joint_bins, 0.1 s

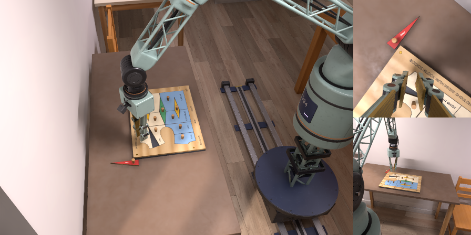R joints -3 55 90 0 36 -26, 893 49 80, -1 0 -100, 49 -87 0, 21. Torso joints 226. Camera 879 925 1123, -10 -67 -74, -99 15 0

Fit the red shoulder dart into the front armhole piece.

124 131 121 128 133 109 30 128
